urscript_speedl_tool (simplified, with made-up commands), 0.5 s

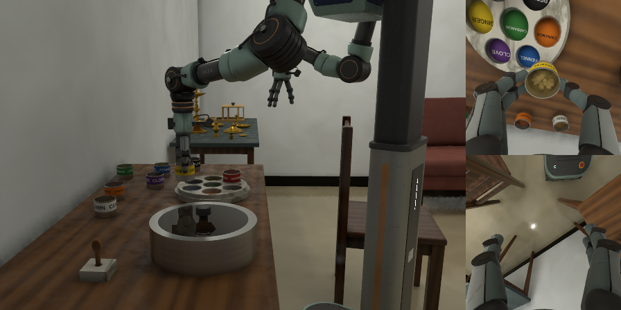R 201 139 1678, 0 100 0, -63 0 -78, 126, tips 0 -75 146, 12 74 147, -12 74 147. L -137 264 1107, 0 100 0, 16 0 -99, 45, tips 0 31 145, 12 -31 146, -12 -31 147. Base. Camera 373, 0 21 98, 100 1 0

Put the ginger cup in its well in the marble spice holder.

right: speedl(in_tool([0.000, -0.001, 0.000, 0.00, 0.00, 0.00]), a=5)
right: rq_move(0)
right: set_thumb([0.000, 0.000, 0.000])
right: set_index([0.000, 0.000, 0.000])
right: set_middle([0.000, 0.000, 0.000])
left: speedl(in_tool([0.140, -0.191, -0.015, 0.01, 0.02, -0.02]), a=5)
left: rq_move(194)
left: set_thumb([0.000, 0.000, 0.000])
left: set_index([0.000, 0.000, 0.000])
left: set_middle([0.000, 0.000, 0.000])
set_base([0.000, 0.000, 0.000])
